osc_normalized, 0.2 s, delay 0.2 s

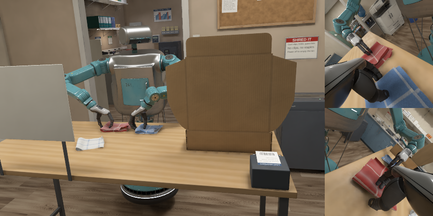R 447 -99 16, 0 6 -100, -6 100 6, 40, tips 15 19 124, 21 74 125, 4 74 125. L 457 118 15, 0 3 -100, -1 100 3, 38, tips 15 -20 124, 21 -73 125, 4 -74 125. Base. Camera 1876 622 536, -93 -24 -27, -23 97 -7

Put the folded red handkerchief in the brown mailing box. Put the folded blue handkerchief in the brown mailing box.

[-0.006, 0.013, -0.003, 0.013, 0.010, 0.000, 1.00, 0.003, 0.043, -0.022, -0.006, -0.036, -0.012, 0.000, -0.031, -0.006, -0.001, 0.012, -0.005, 0.015, -0.002, 0.003, 0.91, 0.007, -0.121, -0.038, -0.006, 0.084, -0.023, 0.000, 0.046, -0.012, 0.000, 0.000, 0.000]
